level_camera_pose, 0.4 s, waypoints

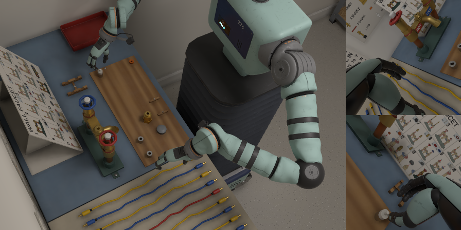R -150 1372 1029, 0 100 0, -75 0 -66, 31, tips 13 18 104, 20 61 105, 5 61 105. L 120 1304 596, 0 100 0, 98 0 18, 71, tips 13 2 105, 20 -81 105, 5 -81 105. Base. Camera 1458, 8 86 51, 100 -9 0
R463843507500600500425500434031t500500500i500500500m500500500 L530826399500600500598500518071t500500500i500500500m500500500 B500500500

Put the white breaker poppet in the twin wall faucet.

R462856509500600501424500435031 Lm500501500
